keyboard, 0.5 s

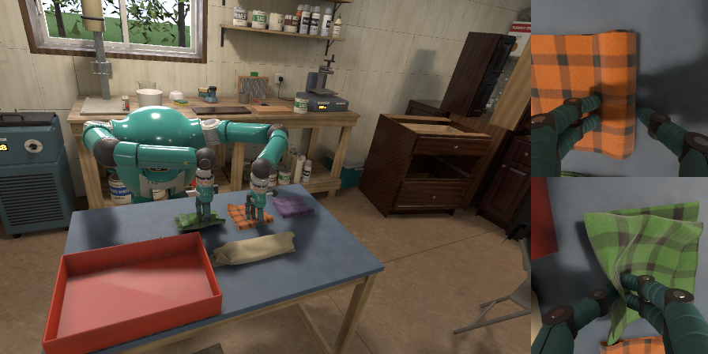R -152 635 859, -1 100 0, -43 0 90, 0, tips 0 -7 143, 12 8 145, -12 9 145. L 29 668 920, -3 100 8, 42 8 -90, 41, tips 0 29 146, 12 -29 147, -12 -29 147. Base. Camera 689, 5 46 89, 99 -11 0

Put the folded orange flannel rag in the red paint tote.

L> f3 thumb 0 2 0
